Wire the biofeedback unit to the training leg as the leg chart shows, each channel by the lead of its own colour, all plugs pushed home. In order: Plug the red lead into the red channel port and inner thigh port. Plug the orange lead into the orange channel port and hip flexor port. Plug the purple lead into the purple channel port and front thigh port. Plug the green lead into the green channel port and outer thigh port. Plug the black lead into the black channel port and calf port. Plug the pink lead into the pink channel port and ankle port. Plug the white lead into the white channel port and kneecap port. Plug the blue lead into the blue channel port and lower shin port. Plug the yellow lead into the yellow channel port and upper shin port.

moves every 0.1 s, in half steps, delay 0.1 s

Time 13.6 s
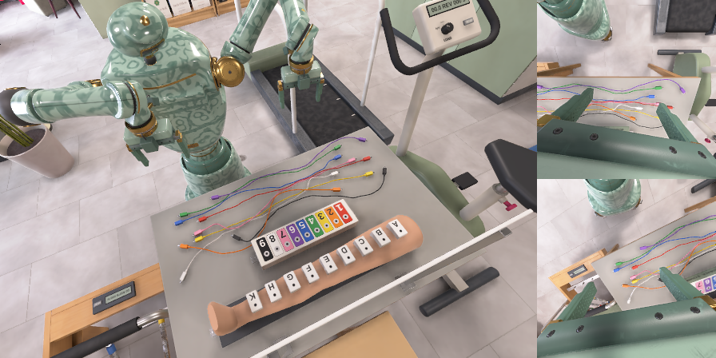C557 R414639362500600500598500518110e343591371 L515644419500600500598500519110e499579489

hold
R498496501 L498496501
R500488503e499490506 L500490503e498488501
R500478503e500478510 L500480503e500478503
R500470503e500468513 L500470503e502468503
R500464503e501462514 L500462503e502460503
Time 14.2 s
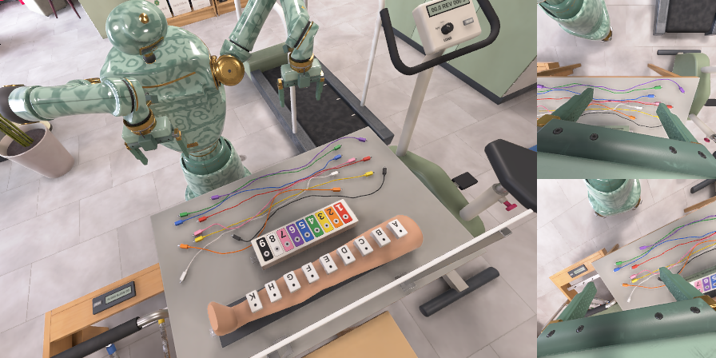C557 R414636362500600500598500518110e343587373 L515641419500600500598500519110e499575489

R500454503499500498500e501456517 L500454503e501454504
R500448503e502452519 L498448501497500500500e498452504
R498446501e503452520 L498448501e498452504
R498450501e505454519 L498450501500500500500e501454502
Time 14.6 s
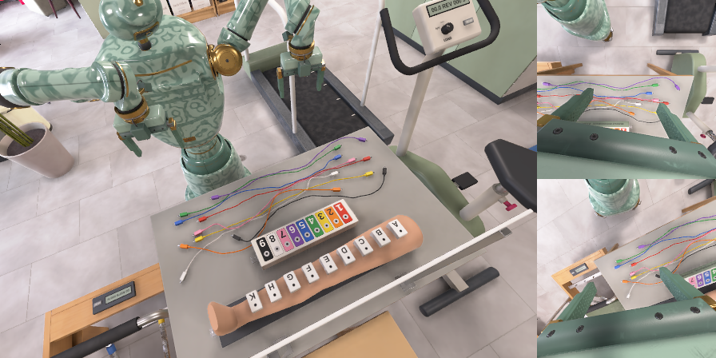C557 R414624363501600500598500518110e343576377 L515629419501600499598500519110e498564490

R500456500e505458516 L498456501e506458501
R500462500e506460513 L500460500e506458501
R498460501e504460515 L500460500e504458502
R498460501e503460513 L498460501e504460502
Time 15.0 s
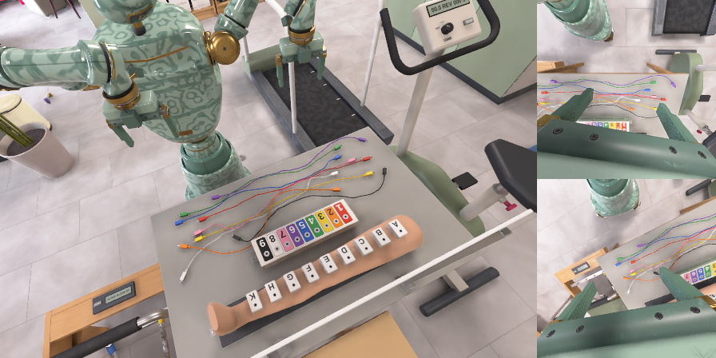C557 R414615363500600500598500518110e344567380 L515620419500600499598500519110e499555490

R500458500e506460513 L498458501e504460502
R500458500e506460513 L500458500e504458502
R500456500e506460513 L500458500e503458500
R498458501e504460512 L500458500e503458500
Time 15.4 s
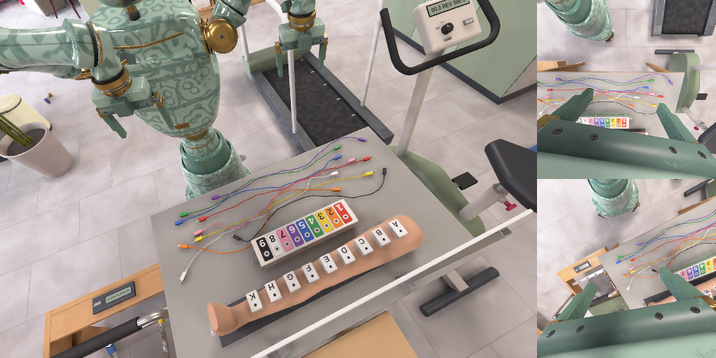C557 R414606363501600500598500518110e345559383 L515611419500600499598500519110e500546490

R498462501e504462512 L500460500e503460500
R500462500e506462511 L500462500e504462502
R500462500e505462509 L498462501e504462502
R500458500e505460509 L498458501e501458502
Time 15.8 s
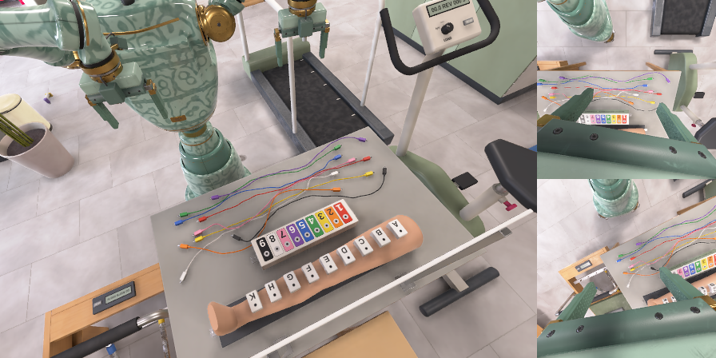C557 R414599363500600500598500518110e346550385 L515604419500600499598500519110e501538490

R498460501e505462509 L498460501e503458500
R498460501e505460509 L500460500e503460500
R500460500e505460509 L500460500e503460500
R500460500e506460508 L500458500e503460500
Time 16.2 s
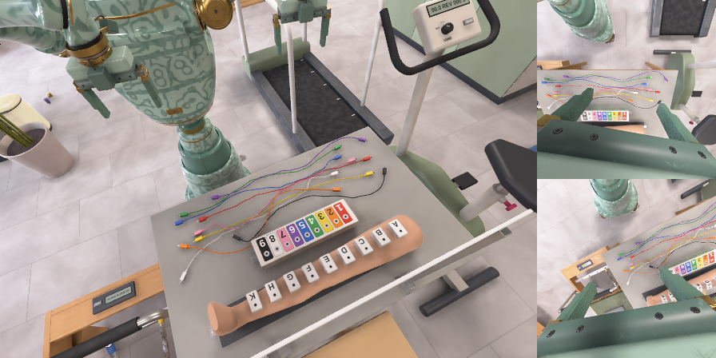C557 R414590363500600500598500518110e346542387 L515595419500600499598500519110e501529490

R500458500e506460508 L500458500e502460499
R500462500e506462508 L500460500e503460498
R500460500e505462506 L500460500e504460499
R500458500500500500500e505460506 L500458500e504460499
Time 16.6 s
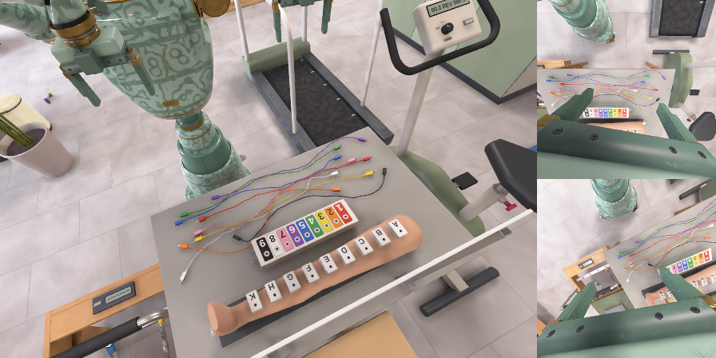C557 R414581362500600500598500518110e347533389 L515585419500600499598500519110e502520490

R498458501e505460506 L500458500e503458498
R498464501e504462505 L498464501e503460498
R499472498e502466503 L498472501e506464498
R499482498e503476500 L500480500e506476498
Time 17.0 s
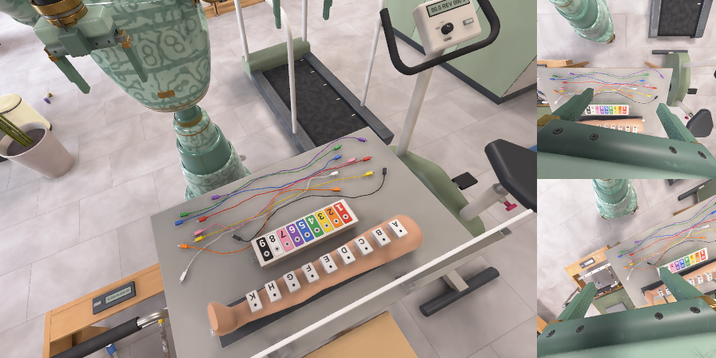C557 R414573362500600500598500518110e348525390 L515578419501600499598500519110e503512490

R500490500500500500500 Le505490496
L500496500500500500500
R500498500
hold
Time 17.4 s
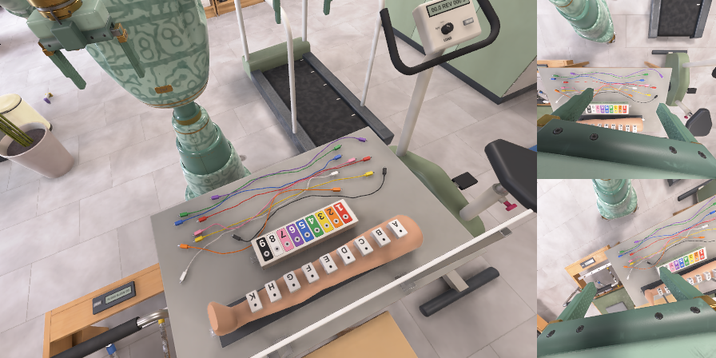C557 R414572362500600500598500518110e348524390 L516577419500600499598500519110e503511490

hold
hold
L500500500
L501504502501502502500
L504512505502504503500e517516502
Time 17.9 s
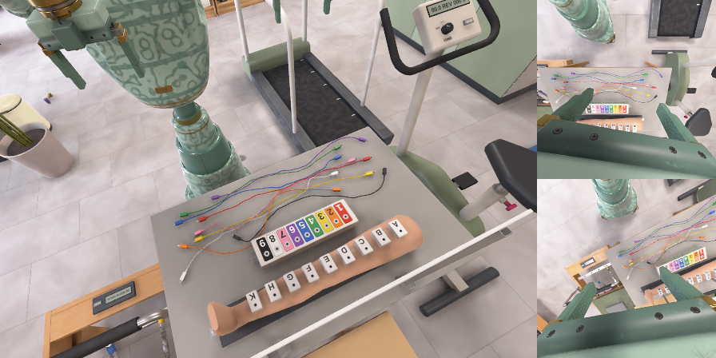C557 R414572362500600500598500518110e348524390 L516577419500600499598500519110e503511490

L509524508502506503500e529530505
L511534511501510504500e537542509
L511544511502512506500e542552508
L510554510503514508500e547564504
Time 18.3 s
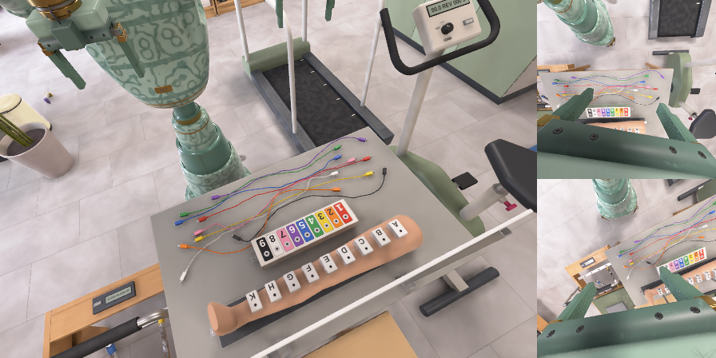C557 R414572362500600500598500518110e348524390 L518584421496600501599503512110e511519491

L508564507502518509500e550578502
L504574502502522509500e551590500
L498582497502524509500e549602492
L489586489499526508500e544612485
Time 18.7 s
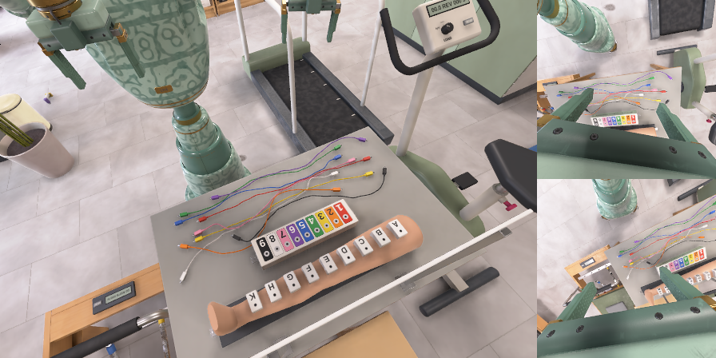C557 R414572362500600500598500518110e348524390 L519598421491600504600509500110e521538491

L478590482498528507500e536618482
L466590473495530507500e527624473
L456588463494532505500
L446582454491534505500
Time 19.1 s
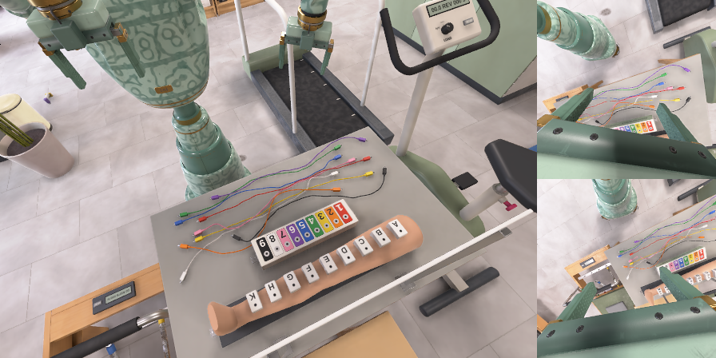C557 R414572362500600500598500518110e348524390 L512620415486599504596515475110e528565485

L435576449490534503500
L426564444487532503500
L420554441486532501500e473606440
L416544439483530501500e463600437
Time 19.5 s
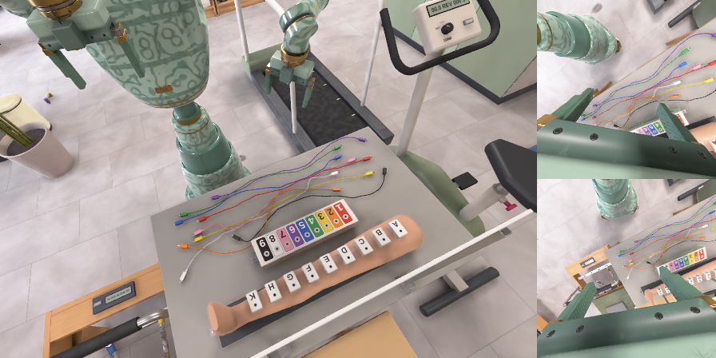C557 R414572362500600500598500518110e348524390 L499633405484599500588514454110e524590473

L415532440483528501500e457588439
L417520446483524501500e454574442
L422512449484520500500e454562447
L430506456484518500500e456552453
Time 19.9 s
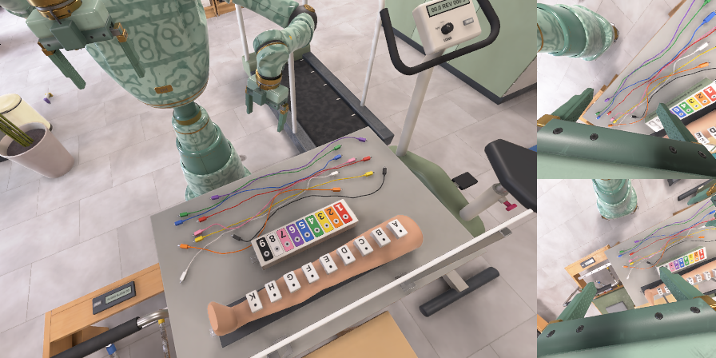C557 R414572362500600500598500518110e348524390 L479640391483598491575507435110e515607460

L440500463486516498500e460540462
L451498473489512499500e467532470
L464496480492508499500e476522479
L476498489494504502500
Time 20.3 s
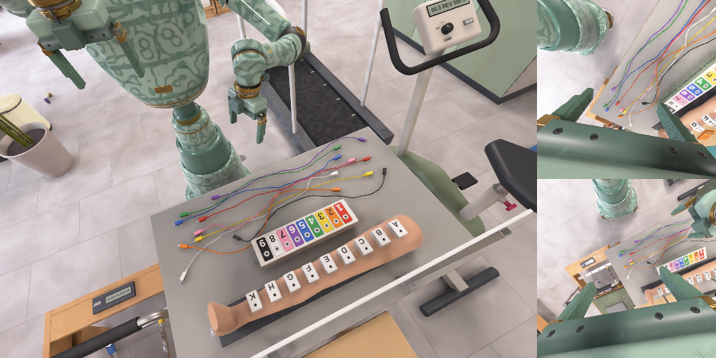C557 R414572362500600500598500518110e348524390 L469640385483597485569501428110e508614453

L489498496
hold
hold
hold
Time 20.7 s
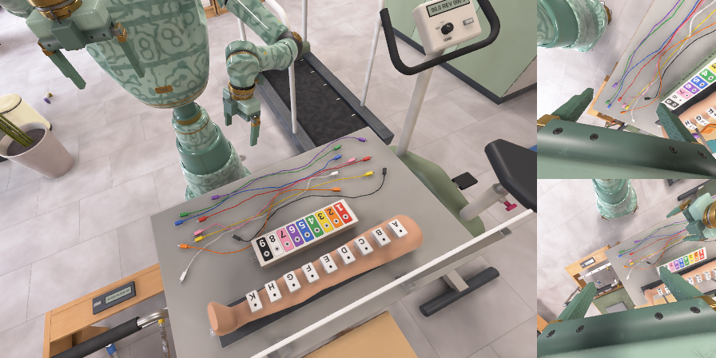C557 R414572362500600500598500518110e348524390 L467640383482597483568500427110e507614453

hold
R500500503
R505504506503500498500
R515512513509502493500
R524522521514504486500e494520487
R532528531520506480500e489522483
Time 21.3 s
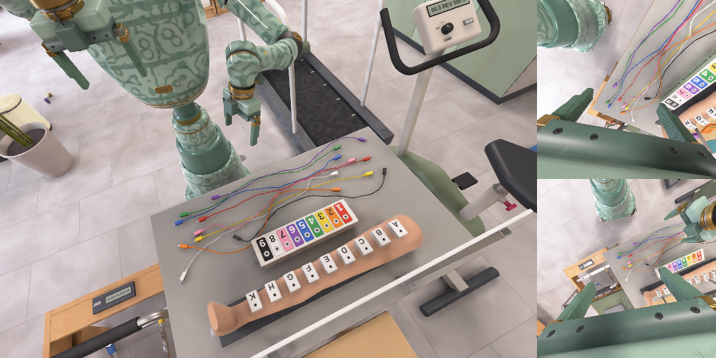C557 R417575365505600506598494517110e348527388 L467640384482597483568500427110e507614453

R541530539526510475500e486532478
R550530550533514471500e485544474
R557526560542518467500e482552471
R562514569550522463500e478562469
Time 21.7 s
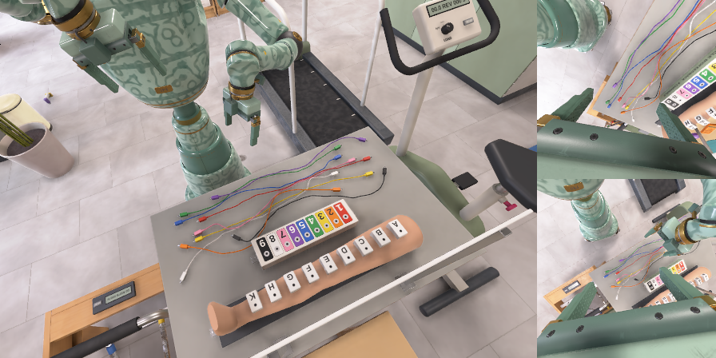C557 R426581373523594524597475506110e345535383 L467640384482597483568500427110e507614453

R565498573560530463500e472570471
R564480572570536463500e473574473
R561460564581542464500e467584475
R553442548595548469500e463592478
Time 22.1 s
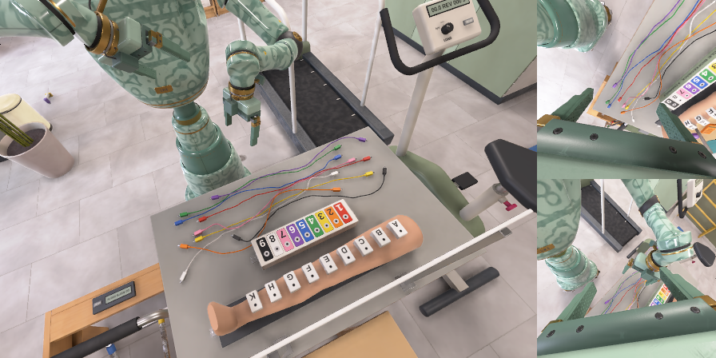C557 R440580388554566552584456468110e340550378 L467640383482597483568500427110e507614453

R541428523607550474500e458600485
R528418496618552479500e460604491
R512418463627550484500
R493428427633548487500
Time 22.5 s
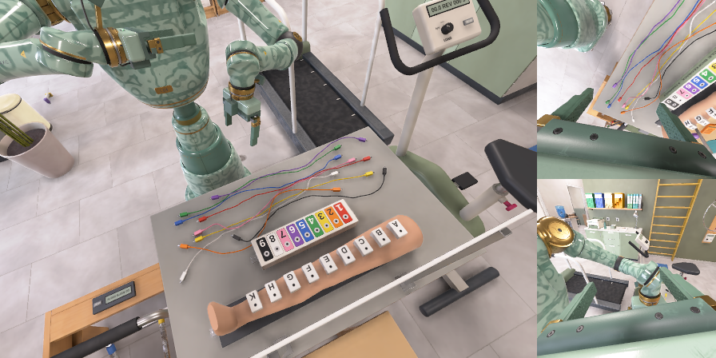C557 R448564391583508556556494417110e331571375 L467640383482597483568500427110e507614453

R473450394635546491500
R453476372639544492500
R435512363640540494500
R421550364640536494500
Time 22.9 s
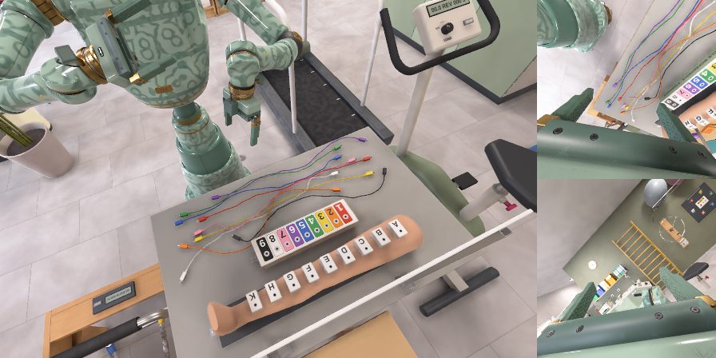C557 R439557364594467503529579446110e320592380 L467640383482597483568500427110e507614453

R411584377639532492500
R403614399636530492500
R399636427632528496500
R397648456624526496500
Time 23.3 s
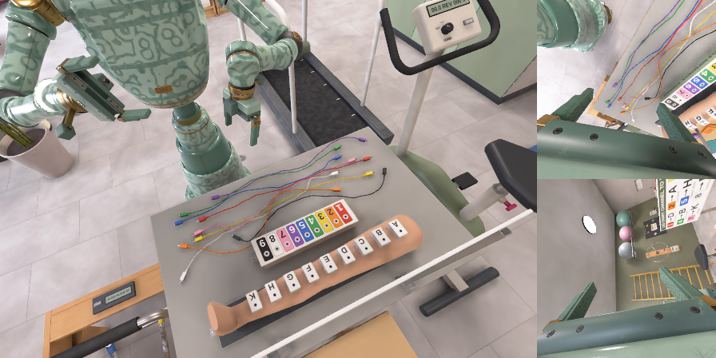C557 R422576344590482459528593522110e307609393 L467640383482597483568500427110e507614453

R395650483616528498500e446552568
R393644503605530501500e450544570
R390630518592530504500e452534568
R386614526579530509500e452524565
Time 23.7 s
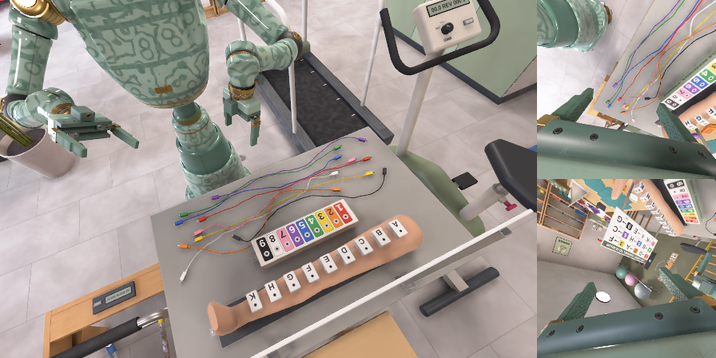C557 R397610342578528444541545579110e296618407 L467640383482597483568500427110e507614453

R387600531568530512500e456516560
R390586535557530514500e459508555
R397572538548528516500e463504550
R407560540542526515500e467500542
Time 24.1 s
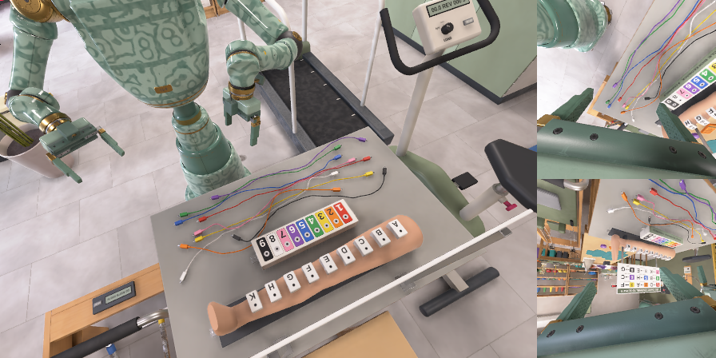C557 R374628349562559448556513582110e287621419 L467640384482597483568500427110e507614453

R418548539535522513500e470498536
R432536536528518513500e476496531
R442528530523514513500e481494525
R454520526517512509500e486496518
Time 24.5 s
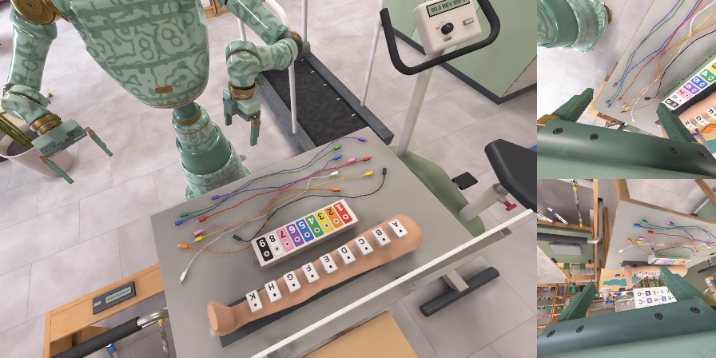C557 R360636355550573454566502575110e281620426 L467640383482597483568500427110e507614453

R468514518512508509500e490498513
R482508509507504505500e494498505
hold
hold
